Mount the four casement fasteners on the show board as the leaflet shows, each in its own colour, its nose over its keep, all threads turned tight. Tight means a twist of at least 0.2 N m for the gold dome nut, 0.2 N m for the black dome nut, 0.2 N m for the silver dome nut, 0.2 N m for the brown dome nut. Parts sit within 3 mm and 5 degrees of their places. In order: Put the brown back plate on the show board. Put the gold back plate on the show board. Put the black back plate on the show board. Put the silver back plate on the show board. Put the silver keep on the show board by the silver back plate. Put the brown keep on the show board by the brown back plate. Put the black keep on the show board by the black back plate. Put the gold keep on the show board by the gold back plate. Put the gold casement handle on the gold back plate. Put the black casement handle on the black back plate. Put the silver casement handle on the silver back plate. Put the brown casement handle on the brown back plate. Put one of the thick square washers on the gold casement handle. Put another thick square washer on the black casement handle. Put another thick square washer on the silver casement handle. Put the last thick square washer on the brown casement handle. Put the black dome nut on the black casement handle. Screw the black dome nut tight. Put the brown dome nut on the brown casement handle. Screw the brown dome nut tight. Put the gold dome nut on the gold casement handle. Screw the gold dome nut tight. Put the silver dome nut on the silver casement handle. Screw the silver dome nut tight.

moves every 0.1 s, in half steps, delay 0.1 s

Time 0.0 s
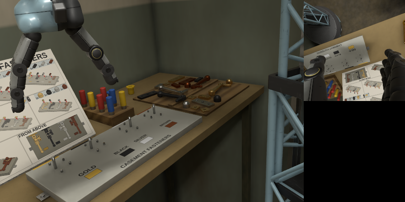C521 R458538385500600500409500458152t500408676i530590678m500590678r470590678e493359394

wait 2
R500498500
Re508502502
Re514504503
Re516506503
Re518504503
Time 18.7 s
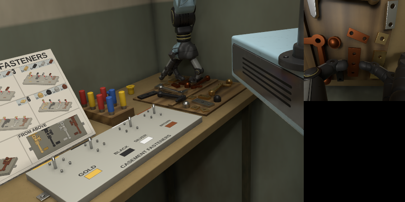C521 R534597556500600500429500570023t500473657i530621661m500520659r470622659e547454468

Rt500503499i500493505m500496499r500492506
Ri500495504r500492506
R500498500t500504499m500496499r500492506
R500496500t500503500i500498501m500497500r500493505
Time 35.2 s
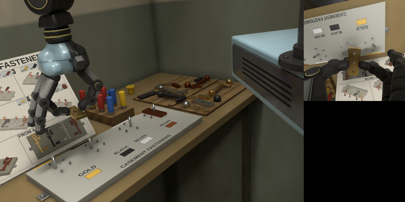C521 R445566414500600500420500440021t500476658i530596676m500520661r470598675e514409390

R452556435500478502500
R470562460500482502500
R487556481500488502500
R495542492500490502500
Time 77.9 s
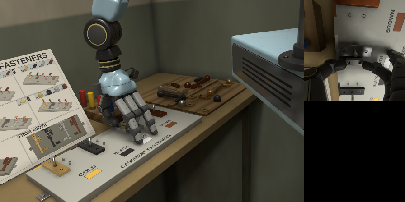C521 R473592444504600496574494433037t500468659i530595676m500529661r470595676e526423431

Rt500502499m500496499
Rt500499500m500501500
hold
Rt500498500m500502500
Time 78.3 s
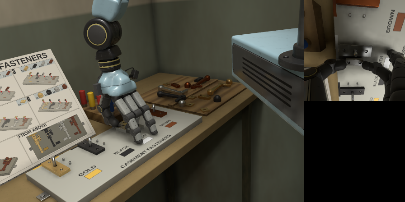C521 R473592444505600496574494433038t500468658i530595676m500529661r470595676e526423431

Rt500498500
Rt500497500m500502500
Rt500498500m500502500
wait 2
R502496500t500499500m500501500
R504478502500502500500t500498500m500502500
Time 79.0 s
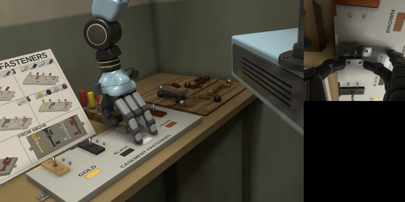C521 R473592444505600496574494433043t500465658i530595676m500532661r470595676e526422431

R509456509500504500500i500502499r500502499
R526440530500506500500i500515492m500501499r500514492e542458495
R545440551502508502500i500517491r500520489
R567454576502510502500i500516490r500518489
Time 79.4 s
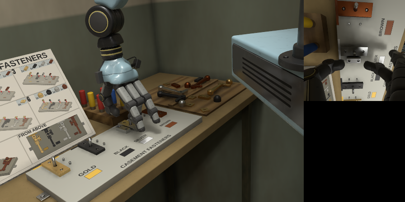C521 R478581450504600496571495430046t500464658i530607670m500534660r470607669e534415430

R580472593500512500500i500515489r500513491
R588488606500512500500t500501500i500512490r500510492
R585498609502512500500i500509493r500508494
R579500611502512502500e555508545
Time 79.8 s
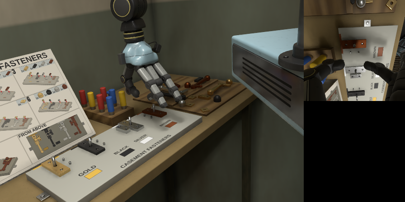C521 R495578470503600497565496424046t500464658i530623658m500534660r470623659e548412439

R571500617502512502500
R561500624502512500500
R554500626502512500500
R548500627502512500500
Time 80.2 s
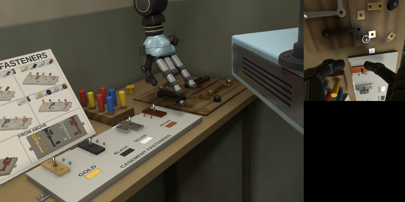C521 R507578495502600497559496419046t500465658i530625657m500534660r470625657e558417449

R544500631504512502500e533538544
R538502631504512502500e533544548
R534502630504512500500e554556561
R530508624504510500500e572568571
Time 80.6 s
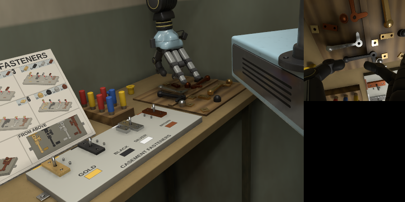C521 R515578521501600498552498414046t500465658i530624657m500534660r470624657e567426460

R531516614504510502500e574578569
R525526590502508502500e557574556
R518534567502508502500e528562540
R510538541504506500500e505544524
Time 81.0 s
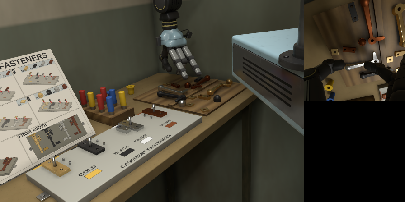C521 R521583541500600498546498411046t500465658i530624657m500534660r470624657e579442472

R503534520504504500500e495530514
R500522506
R500510502
hold
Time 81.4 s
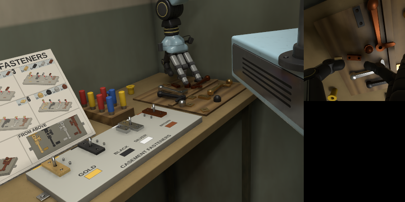C521 R521588544500600500545500411046t500465658i530624657m500534660r470624657e578446474

hold
hold
hold
R498514498
R496528496500502500500
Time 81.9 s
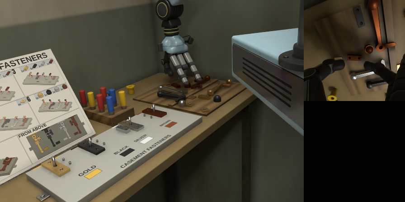C521 R521588544500600500545500411046t500465658i530624657m500534660r470624657e578446474

R498536496
R500532498
R502524500
R500516500
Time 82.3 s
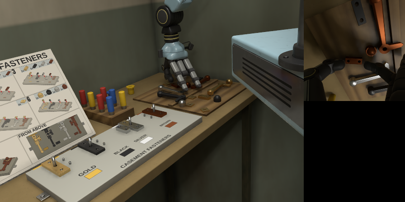C521 R521595543500600500544500410046t500465658i530624657m500534660r470624657e577450476

R500506500
hold
Rm500498500
Rt500503500m500495500
Rm500495500
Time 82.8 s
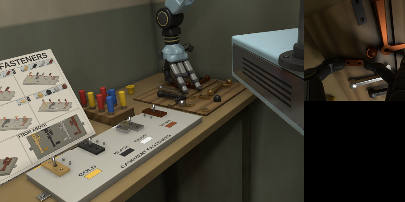C521 R521596543500600500544500410045t500465658i530624657m500533660r470624657e577451476

Rt500503500m500495500
Rm500499500
Rt500503498i500499501m500496498
Rt500504499i500497503m500495498r500497503
R500500500t500504499i500495504r500495504
R500498500i500495504r500495504
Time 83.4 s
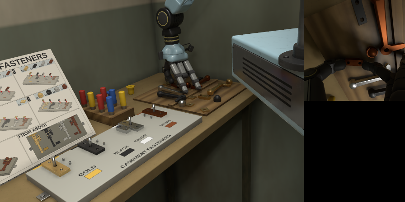C521 R521596543500600500544500410038t500468658i530622660m500529659r470622660e577451476

R500494500i500496503r500496503
R500492500t500504498i500494505m500494498r500494505
R500486500t500505498i500493505m500493498r500492506
R500480500i500493505r500492506
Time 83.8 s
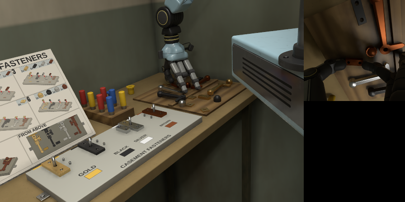C521 R521594543500600500544500410037t500468658i530616664m500529660r470617663e577450476

R500476502i500494504m500491497
R500476500t500506497i500493504r500494504
R500482500t500507497i500493504m500490496r500494504
R500488500i500492504m500489496r500494504
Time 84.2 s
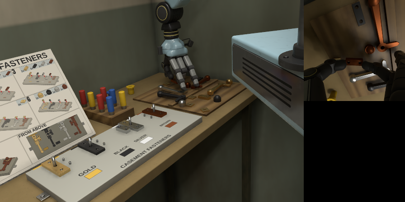C521 R521590543500600500544500410037t500468658i530607670m500529660r470609669e578447475

Rt500508497i500493504m500488495r500494503
Ri500493504m500487495r500495503
Ri500494503r500495503
Ri500495503r500494503
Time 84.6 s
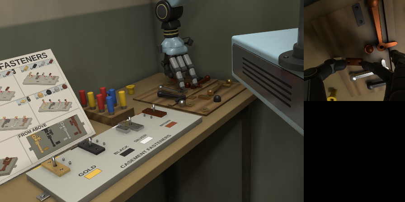C521 R521589543500600500544500410037t500468658i530599674m500529660r470603673e578447475

R500496498
R498478492500498500500
R495458484500494500500i500498501r500497501
R484446459498492500500
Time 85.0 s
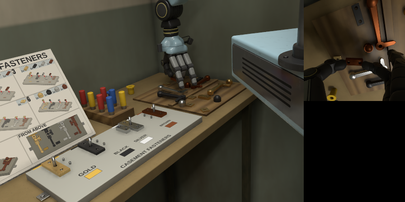C521 R520585542500600500546500411037t500468658i530596676m500529660r470597675e578443473

R474450430496490500500
R462464403496486498500
R457478385498484498500
R452490375496484498500e465448458
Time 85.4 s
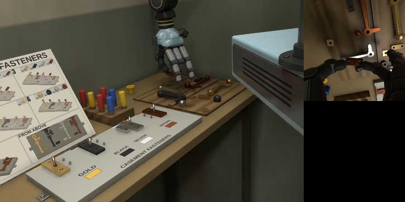C521 R513578524501600499553499415037t500468658i530595676m500529660r470595676e576432466

R454496373496486498500
R452498375496486498500
R452500375496484498500
R454500375496484498500
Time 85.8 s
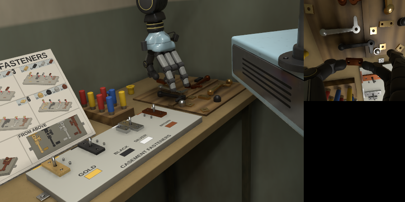C521 R504577498502600497562497422037t500468658i530595676m500529660r470595676e568423458

R454502375496484498500
R455506383496486498500
R460514395496486498500
R469526416496488498500
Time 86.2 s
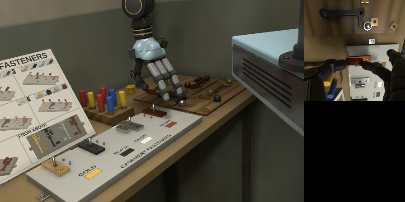C521 R495579474504600496570494429037t500468658i530595676m500529660r470595676e559419451

R476534436496492500500
R486538461498494500500e464516498
R495534480
R496520492500496500500
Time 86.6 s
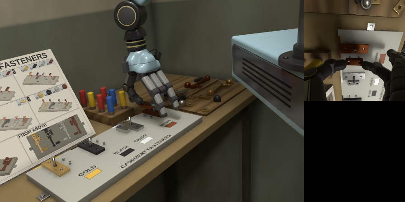C521 R492586465505600495573493432037t500468658i530595676m500529660r470595676e551422450

R500508500
hold
hold
hold
R500502500
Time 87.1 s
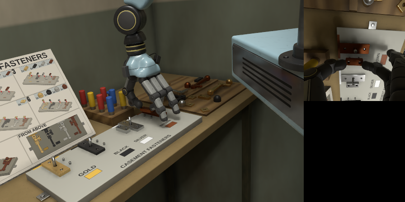C521 R491587465505600495574493433037t500468658i530595676m500529660r470595676e551423450

R500506498
R500510498
R502512498
R502512498
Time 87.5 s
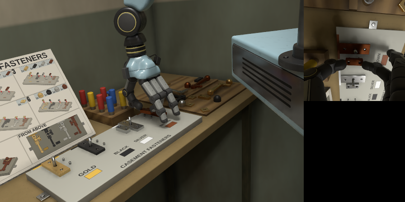C521 R492589465505600495574493433037t500468658i530595676m500529660r470595676e550424451

R500512498
R500512498
R500512500
R500508500
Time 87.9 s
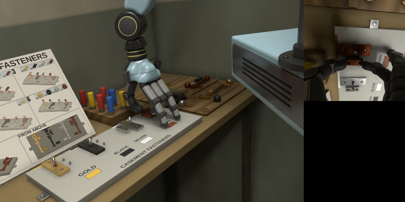C521 R492592464505600495574493433037t500468658i530595676m500529660r470595676e549426452

hold
hold
Rt500506498m500490496r500499500
Rt500502499m500496499r500499500
Rt500499500m500501500r500501500
